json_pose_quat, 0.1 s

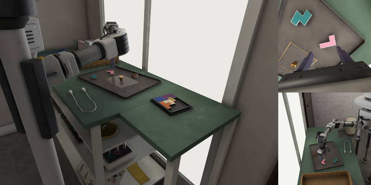R 868 -9 69, -1 0 -100, 91 41 -1, 77. Base. Camera -143 -457 403, 87 23 -43, 27 -96 3
{"arm": {"position": [0.868, -0.009, 0.069], "rotation": [0.005, -0.545, -0.838, 0.006], "gripper": 0.077}, "base": [0.000, 0.000, 0.000]}

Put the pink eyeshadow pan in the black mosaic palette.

{"arm": {"position": [0.877, 0.006, 0.047], "rotation": [0.001, -0.534, -0.845, 0.001]}}
